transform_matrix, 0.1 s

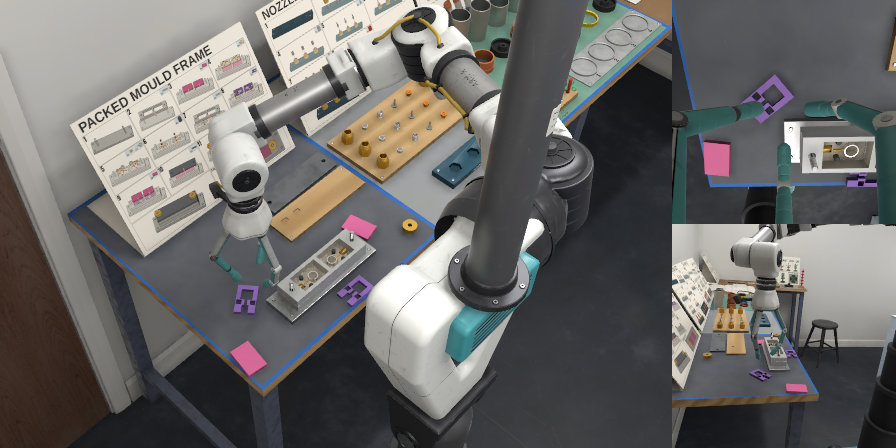R 473 -70 875, -1 -1 -100, -51 -86 1, 47, tips 0 -31 199, 26 15 199, -26 15 199. Base. Camera -283 517 2182, 43 -46 -78, -72 -69 1
matrix: 0.859 -0.512 -0.011 0.473 -0.512 -0.859 -0.005 -0.070 -0.007 0.010 -1.000 0.875; gripper: 0.047; thumb: 0.000 -0.031 0.199; index: 0.026 0.015 0.199; middle: -0.026 0.015 0.199
base: 0.000 0.000 0.000

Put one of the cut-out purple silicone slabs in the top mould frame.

matrix: 0.935 -0.354 -0.006 0.482 -0.355 -0.935 0.000 -0.053 -0.006 0.002 -1.000 0.837; gripper: 0.054; thumb: 0.000 -0.033 0.199; index: 0.028 0.017 0.199; middle: -0.029 0.017 0.199
